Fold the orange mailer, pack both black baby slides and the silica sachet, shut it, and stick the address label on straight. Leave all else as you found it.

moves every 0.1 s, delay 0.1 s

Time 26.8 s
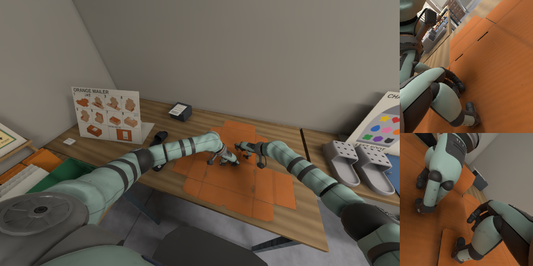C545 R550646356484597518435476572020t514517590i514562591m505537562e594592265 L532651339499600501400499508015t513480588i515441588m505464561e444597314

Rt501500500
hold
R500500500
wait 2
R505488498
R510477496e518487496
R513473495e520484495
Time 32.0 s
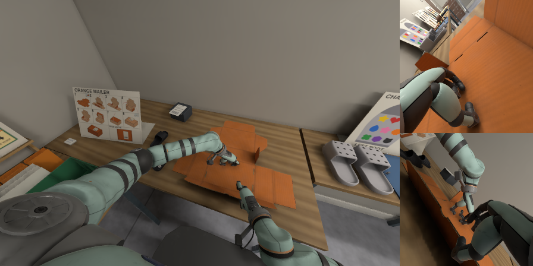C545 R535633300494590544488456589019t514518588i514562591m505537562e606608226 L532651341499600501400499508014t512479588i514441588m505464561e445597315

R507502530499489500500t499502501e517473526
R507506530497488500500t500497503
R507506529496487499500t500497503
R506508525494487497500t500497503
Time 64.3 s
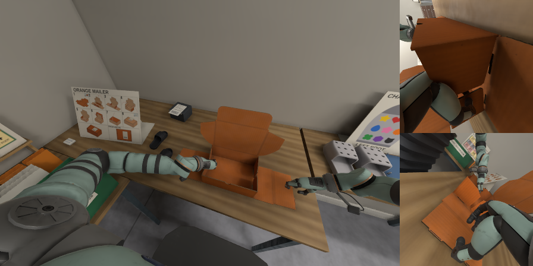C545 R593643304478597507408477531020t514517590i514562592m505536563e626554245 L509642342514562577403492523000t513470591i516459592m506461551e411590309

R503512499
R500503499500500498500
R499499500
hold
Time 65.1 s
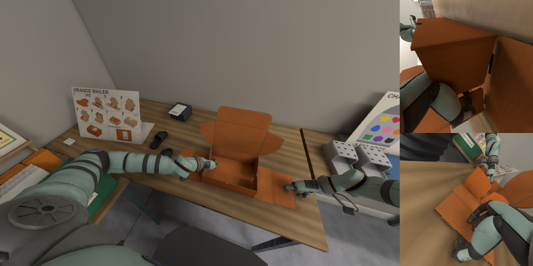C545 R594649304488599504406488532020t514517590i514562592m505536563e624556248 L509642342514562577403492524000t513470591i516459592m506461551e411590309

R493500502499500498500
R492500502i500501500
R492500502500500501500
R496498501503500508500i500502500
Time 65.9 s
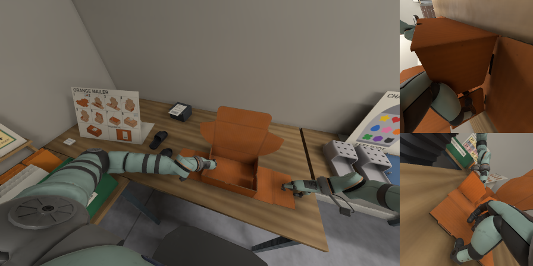C545 R591648305471595509410469530023t514514591i514562591m505536563e624561247 L509642343514562577403492524000t513470591i516459592m506461551e411590309

R496485501506501516500
R495483501504500512500t499505498
R492482502502500507500
R488482504501500502500t500506498
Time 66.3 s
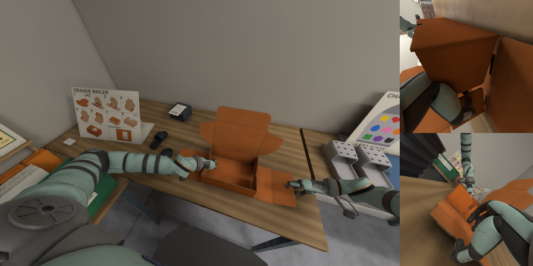C545 R590642305453587516418451529023t513514591i514563591m505536563e624565243 L509642343514562577403492524000t513470591i516459592m506461551e410590309

R485481505500499498500e502484503
R482482506499499496500
R480486507498500495500t500505500
R486492505
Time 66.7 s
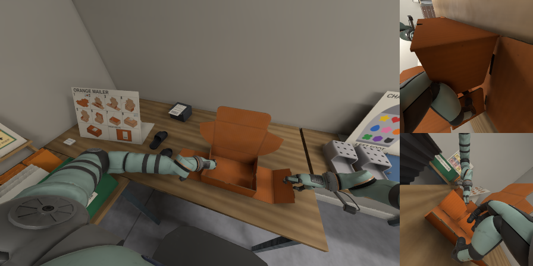C545 R585634307457589515416455529020t514517589i514563591m505536563e626558243 L509642343514562577403492524000t513470591i516459592m506461551e411590309

R493498502
hold
Rt500501502
R499502500500500499500t500500502
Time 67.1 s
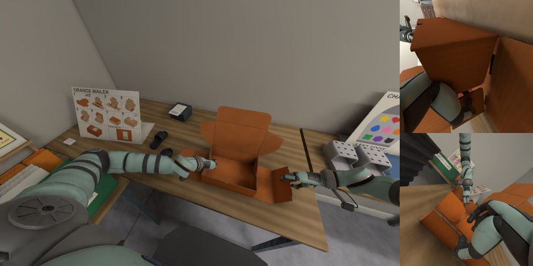C545 R583633308459590514415456529017t514520588i514563591m505536563e626556244 L509642343514562577403492524000t513470591i516459592m506461551e411590309

R507508498498500495500t500499503
R515514495497499492500t500498503
R517520495497499491500t500498503
R514523495497500491500
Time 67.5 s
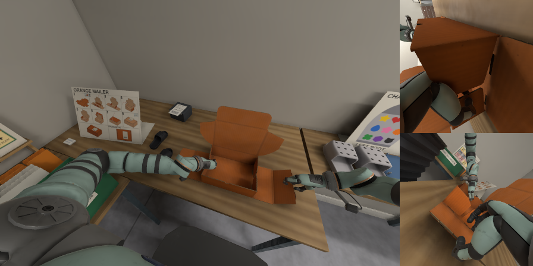C545 R588637306466593511411465530019t514518591i514563591m505536563e626555244 L509642343514562577403492524000t513470591i516459592m506461551e411590309

R510523496497500492500t500499500
R505521498498500494500t500499499
R495513502
R487503504500500501500
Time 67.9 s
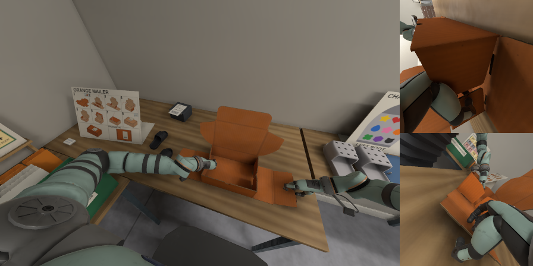C545 R592648304476597508408475531020t514517591i514563591m505536563e625559246 L509642342514562577403492524000t513470591i516459592m506461551e411590309

R485495504501500503500
R487490504502500503500
R490486504502500503500
R491483503501500503500
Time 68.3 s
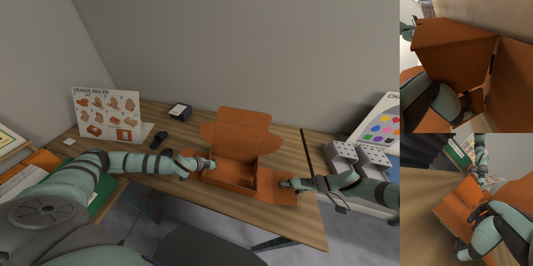C545 R586645306472596510409470530021t513516591i514563591m505536563e624560247 L509642342514562577403492524000t513470591i516459592m506461551e411590309

R491480502
R490478503500500502500
R490478503500500503500
R490477503501500502500
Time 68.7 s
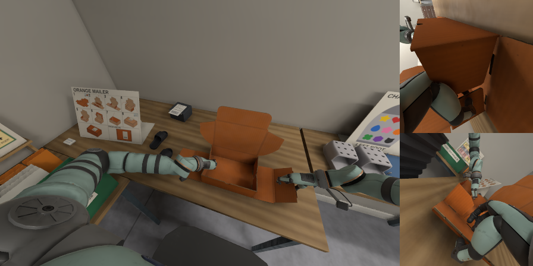C545 R582637308469594510411467530021t513516591i514563591m505536563e625555246 L509642342514562577403492524000t513470591i516459592m506461551e411590309

R487476504501500502500t500501499
R484476505501500503500
R482476506501500504500
R482477506501500504500e498489505
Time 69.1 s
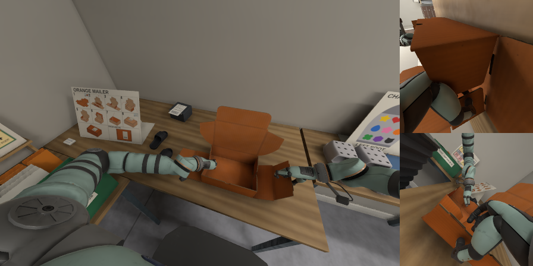C545 R576627310465593512412463530021t513516590i514563591m505536563e626550245 L509642342514562577403493524000t513470591i516459592m506461551e411590309

R481479506501500504500e498491504
R478480507501500504500
R476483508
R474487508
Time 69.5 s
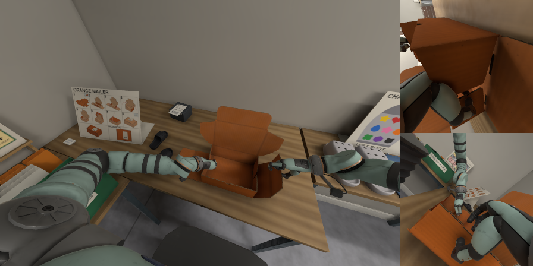C545 R567618313460591513414458530021t513516590i514563591m505536563e625546247 L509642342514562577403492524000t513470591i516459592m506461551e411590309

R473490509
R473492509
R472495509
R472498509
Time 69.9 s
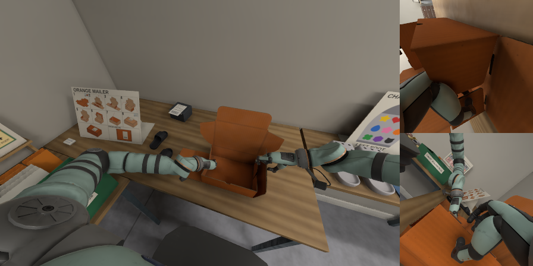C545 R555614317460591513414458530020t514517590i514563591m505536563e622545253 L509642342514562577403492524000t513470591i516459592m506461551e411590309

R473503509t501501500
R474508509
R477515507500500497500
R482520505499500494500
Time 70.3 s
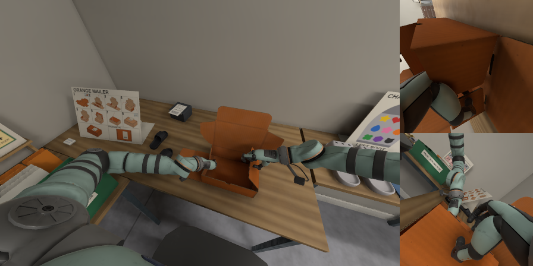C545 R544617321461591513414459529020t514517590i514563591m505536563e617547260 L509642342514562577403492524000t513470591i516459592m506461551e411590309

R489520503498500493500t500500501
R496516501498500493500
R509500500498500495500
R523482498t500498501
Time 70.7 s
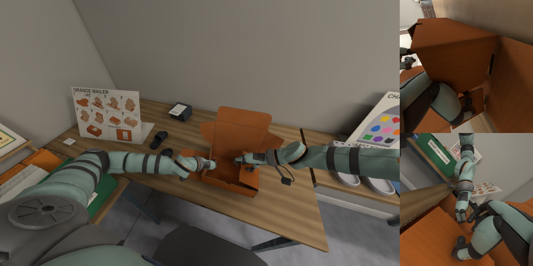C545 R541624322470595510410468530019t514518590i514563591m505536563e611548267 L509642342514562577403492524000t513470591i516459592m506461551e412590309

R530472495
R532469493
R535469490500500500500
R539472487
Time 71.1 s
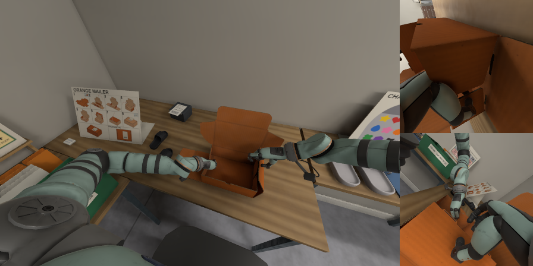C545 R554613320471595510410469531021t514516591i514563591m505536563e616538260 L509642342514562577403492524000t513470591i516459592m506461551e411590309

R545482485499500498500
R548492484498500497500
R548501484
R547507484
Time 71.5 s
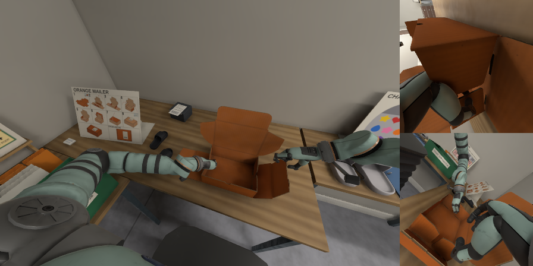C545 R574607313473596509409472532021t514516591i514563591m505536563e623531248 L509642342514562577403492524000t513470591i516459592m506461551e411590309

R547510485
R543510486e506507488
R526506491e502501494
hold
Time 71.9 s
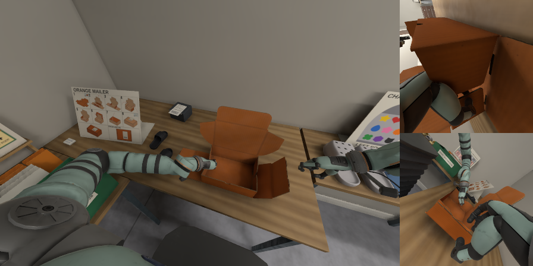C545 R593611307473596509409472532021t514516591i514563591m505536563e626534239 L509641342514562577403492524000t513470591i516459592m506461551e411590309

hold
R499499500
hold
Ri500500501
Rt500499503i499503505m500500503
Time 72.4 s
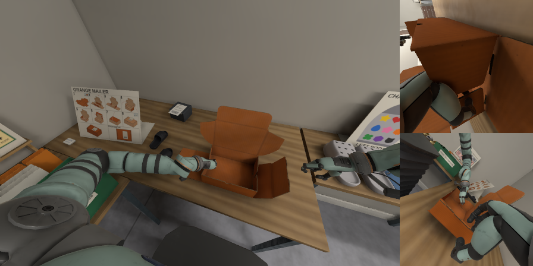C545 R594611306474596509409472531021t514516591i514563591m505536563e627534239 L509641342514562577403492524000t513470591i516459592m506461551e411590309

Rt500492510i500511512m499502517
Rt501481513i502520512m498519535
R499499500t500476509i503522507m498547538
Ri504514502m499545525
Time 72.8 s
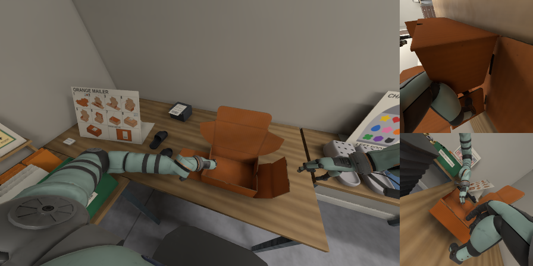C545 R594611306474596509409472531046t514504603i514579604m504544590e627534239 L509641342514562577403492524000t513470591i516459592m506461551e411590309

Rt498491499m500535507
Rt499496499i502501500m500516500
Rm500508499
hold
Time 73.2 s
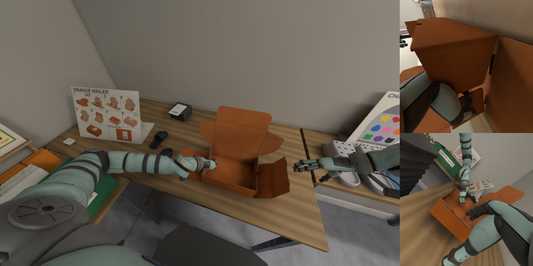C545 R594611306474596509409472531081t513490603i518588605m503588606e627534239 L509641342514562577403492524000t513470591i516459592m506461551e411590309

R499501500t500507501i500497501m500498500
R498509501501500501500t500512501i500491501m500491500
R497518501501500502500t500508501i500488501m500488500
R497522501501500503500t499505500i500496500m500495500
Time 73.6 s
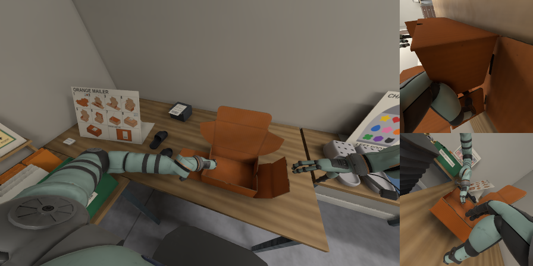C545 R593614306473596509410471531073t513498604i518582606m503584605e627535240 L509641342514562577403492524000t513470591i516459592m506461551e411590309

R497523501501500503500t499503500i500497500m500495500
R495521502501500503500t500509501i500497501m500498500
R490517503501500503500t500501500i500499500
R482508505501500502500t500506500i500498500m500498500
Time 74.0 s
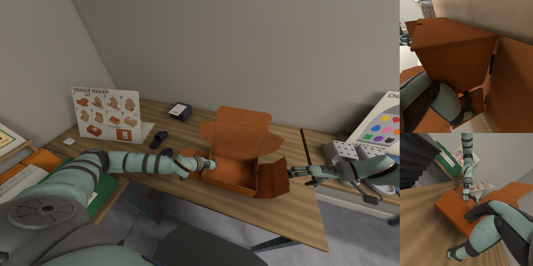C545 R591624307468594511411466530061t513504605i518577606m503578605e626543243 L509641342514562577403492524000t513470591i516459592m506461551e411590309

R474498509501500501500t501513500i500493500m500495500
R469494510501500502500t500498500i500500499m500499500
R469494510501500503500m500502500
R469496510501500503500
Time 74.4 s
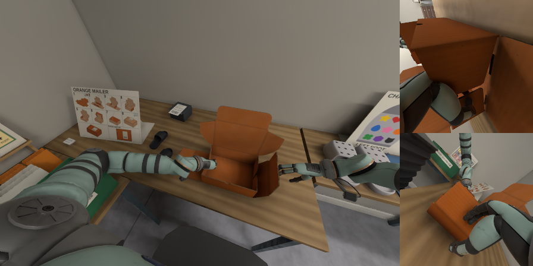C545 R579624311465593512412463530053t513509605i518574606m503574605e625546247 L509641342514562577403492524000t513470591i516459592m506461551e411590309

R469498510502500504500i500502500m500503500
R469500510502500505500
R470502510502500505500
R472504509502500505500m500499500
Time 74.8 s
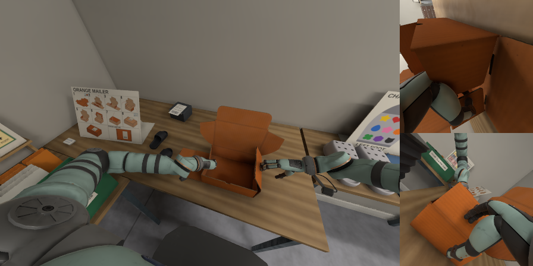C545 R566624316459590513415456529062t513503605i518577605m503577605e623549252 L509641342514562577403492524000t513470591i516459592m506461551e411590309

R475507508502501504500
R479509507500501499500m500501500
R482511505497500492500m500502500
R487511503495500487500m500502500
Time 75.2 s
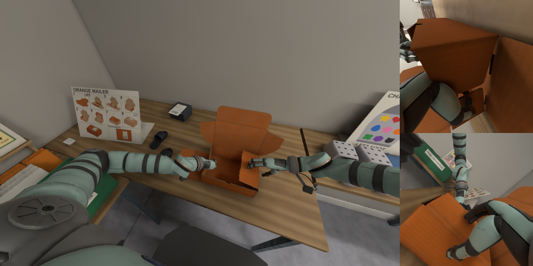C545 R555628320458589514415455529062t513502605i518577605m503576605e619555257 L509641342514562577403492524000t513470591i516459592m506461551e411590309

R491509502495500484500
R494508502495500482500
R496507501494500482500
R496507501494500482500
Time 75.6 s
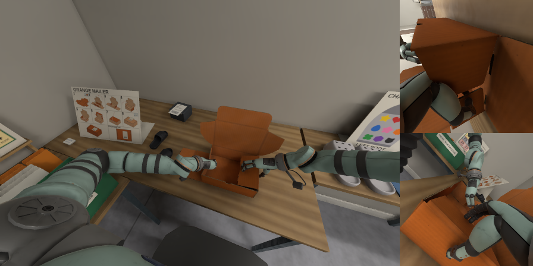C545 R553633320480598507407479532063t513502605i518577605m503578605e612547266 L509641342514562577403492524000t513470591i516459592m506461551e411590309

R496507502494500483500
R498503501496500489500m500499501
R500500500
hold
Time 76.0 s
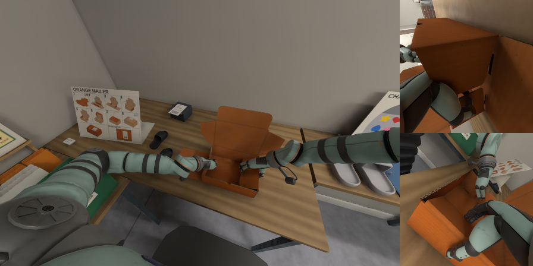C545 R552635320499600500405500533063t513502605i518577605m503578605e601537275 L509641342514562577403493524000t513470591i516459592m506461551e412590309

hold
hold
Rm500499500
R500500500t500503500i500495500m500501500
R500502500
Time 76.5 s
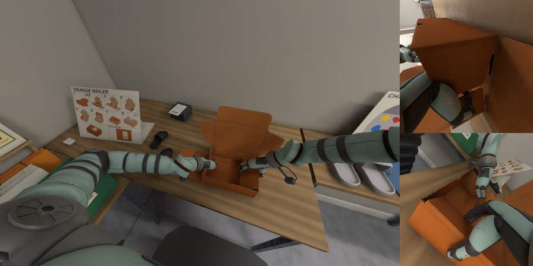C545 R552635320500600500405500532062t513502605i518577605m503577606e601536276 L509641342514562577403492524000t513470591i516459592m506461551e411590309

R500504500i500501500
R500504500t500505500i500496500m500498499
R501504499t500505500
R502503499t500505500i500495500m500497500
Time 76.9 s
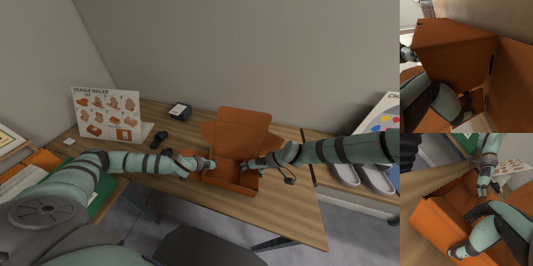C545 R552637321500600500405500532059t513505605i518575605m503578606e600538276 L509641342514562577403492524000t513470591i516459592m506461551e411590309

R503502499t500506500i500495500m500497500
R503502499t500506500i500495500m500497500
R503502499t500506500i500495500m500497500
R503501499t500508500i500494500m500496500
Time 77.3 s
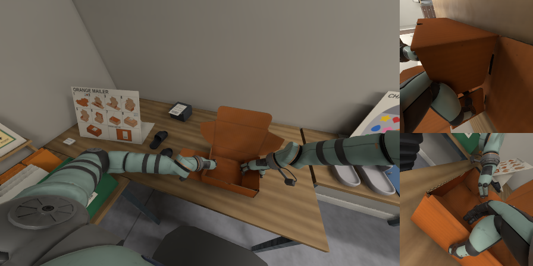C545 R553638320500600500405500532052t513508605i518571605m503574605e601539276 L509641342514562577403492524000t513470591i516459592m506461551e411590309

R503501499t500508499i500493500m500496500
R503502499t500508499i500492500m500496500
R503502499t500508499i500491499m500495500
R503502499t501509499i499490499m500495500
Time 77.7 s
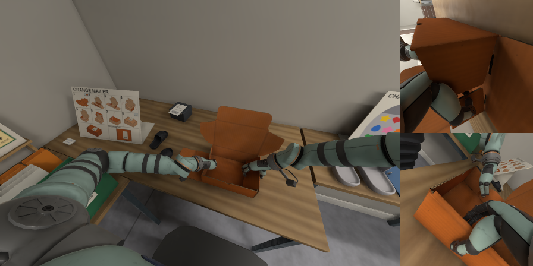C545 R555639320500600500405500532042t513514604i518568605m504570605e602540275 L509641342514562577403492524000t513470591i516459592m506461551e411590309

R503502499t501510498i499489498m500494499
R503502499t501511498i499489498m500494499
R503501500t500511498i500490498m500495499
R503501500t500511498i500490499m500495500
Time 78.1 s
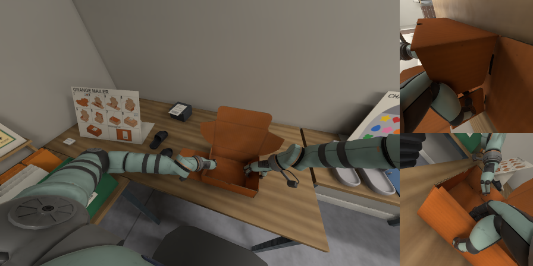C545 R556640319500600500405500532028t513521603i517560604m504563604e603540275 L509641342514562577403492524000t513470591i516459592m506461551e411590309

R503502499t500511497i500489498m500496499
R503502499t500512497i500487497m500495499
R504502499501500501500t500512497i500486496m500494499
R504501499501500503500t500512497i499485496m500494499
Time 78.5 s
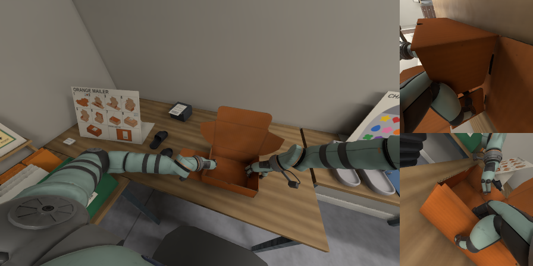C545 R557640319500600500405500532021t513526603i518558605m504559604e603541274 L509641342514562577403492524000t513470591i516459592m506461551e412590309

R504501499502500505500t500512496i499484495m500493498
R504500499502500506500t500513496i499483495m500492498
R505500499502500506500t501514496i499482494m500492497
R505499499502500506500
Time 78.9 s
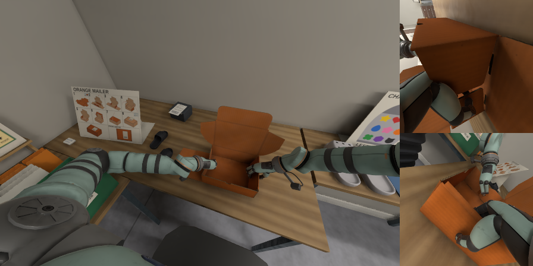C545 R558641319493600502406493532017t513529602i518558605m503558605e607545271 L509641342514562577403493524000t513470591i516459592m506461551e412590309

R504499499502500505500t501513495i499480493m501491496
R503499499
Rt501514495i500479492m501490496
hold
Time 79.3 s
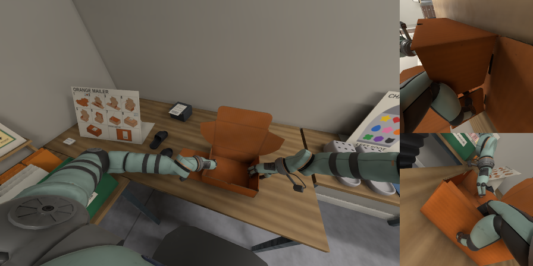C545 R558641319487599504406486532014t513531602i516557605m504558604e610548268 L509641342514562577403492523000t513470591i516459592m506461551e412590309

Rt501515494i500478491m500490496 L499505501501500500500
hold
Rt502516494i501477491m500490496
Rt503517493i502477491m500490496
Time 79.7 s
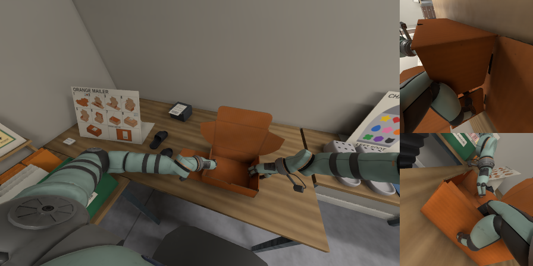C545 R558641319487599504406486532013t512531602i515556605m504557604e611548268 L509641342514562577403492524000t513470591i516459592m506461551e412590309

hold
Rt502519492i498477490m500490496
R502500500500500501500t502517493i501480492m500491496
R502504500501500503500t501512495i500483493m500492496
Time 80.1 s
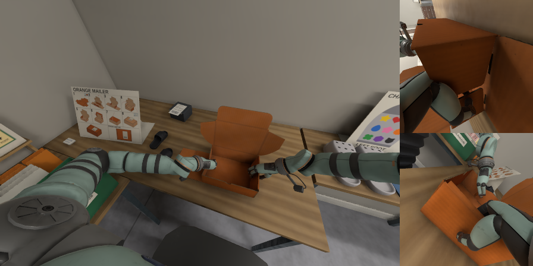C545 R559641319487599504406486532011t513531602i517555605m503555604e611548268 L509641342514562577403492524000t513470591i516459592m506461551e411590309

R502507499502500505500t500509497i497486494m500494497
R502509499502500505500t499506499i499487495
R501511500501500504500t500503500m500496499
R502512500501500504500i500490497
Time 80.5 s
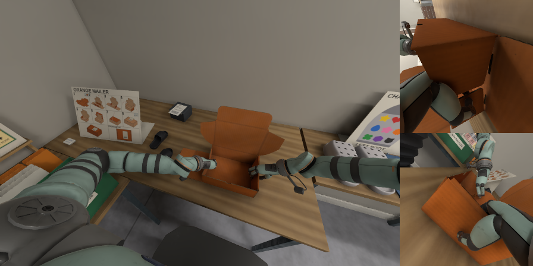C545 R559642319481598506407480532008t513532602i517552604m503553603e612553266 L509641343514562577403492524000t513470591i516459592m506461551e412590309

R502511499501500503500m500499500
R502510499t502508497i500494498m500501501
R501511499500500501500t501507498
R501512499t501510497i500492498m500498500
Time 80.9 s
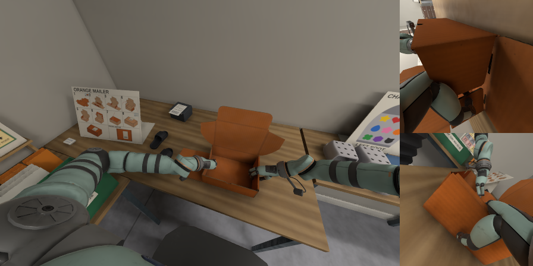C545 R559645319478597508408477531008t513531602i517550603m503552603e613557265 L510641343514562577403492524000t513470591i516459592m506461551e412590310

R501514499t501509497i500493499
R501516499m500498500
hold
R502515499
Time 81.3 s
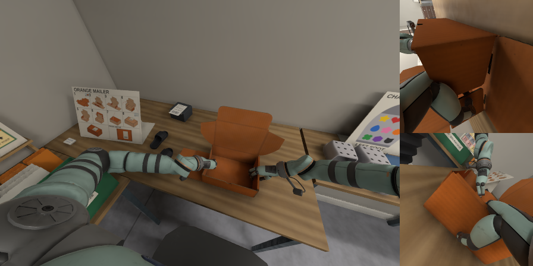C545 R559645320478597507408477532006t513531602i518548604m503551603e613557266 L510642343514562577403492524000t513470591i516459592m506461551e412590310

R500513499499500498500
R499512500497500492500
R497510500496499487500
R496509500495499485500t501509498i499492497m500498500
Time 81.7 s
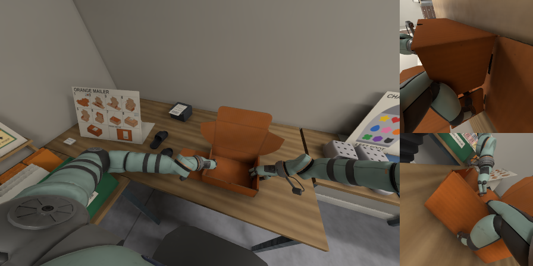C545 R559645320484599505407483532005t513532602i518549604m503551604e611554268 L509642343514562577403492524000t513470591i516459592m506461551e412590310

R496508501495500488500
R497508500497500493500
R499504500
hold
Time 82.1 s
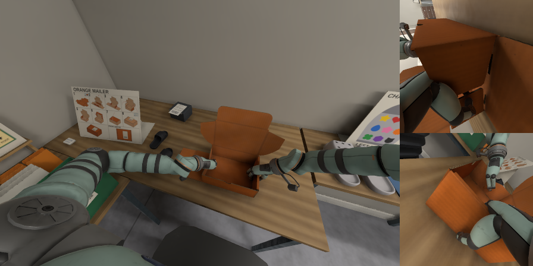C545 R559646319499600500405499532005t513531603i517548604m503550604e605547274 L509641342514562577403492524000t513470591i516459592m506461551e412590309

R500504499500500499500
hold
R499504500
Rt503520491i500487495m500496498 L499503501t502487493i502510492m500500501
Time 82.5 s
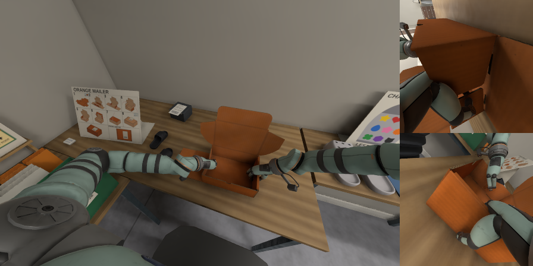C545 R559646319500600500405500532005t513531603i517548604m503550604e604546274 L509641343514562577403492524000t513470591i516459592m506461551e411590310

Rt504529483i499480490m501492496 L499502501t500501500i500501500
Rt505530483 L499500501i500499500
Rt504530483i498479490m500492497 L499498501t500502500i499498501
Rt504530483m500492497 L499496501t501502500i500498501
